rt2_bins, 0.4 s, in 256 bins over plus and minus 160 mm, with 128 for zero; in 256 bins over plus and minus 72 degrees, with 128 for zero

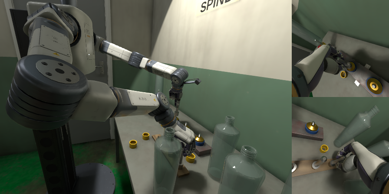R 524 -343 811, 4 -1 -100, 93 -37 4, 10, tips 15 31 124, 24 55 126, 7 57 125, -10 41 66, -22 39 60. L 630 1 876, 2 -1 -100, -28 -96 0, 5, tips 16 -35 124, 24 -59 125, 6 -50 123, -10 -43 56, -22 -42 51. Base. Camera 304 -748 1166, 15 94 -30, 99 -15 4

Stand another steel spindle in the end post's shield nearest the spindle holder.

0 128 128 143 127 128 128 255 129 132 126 128 125 127 127 125 127 128 128 125 129 129 125 128 128 128 128 128 128 255 128 128 128 128 128 128 128 128 128 128 128 128 128 128 128 128 128 128
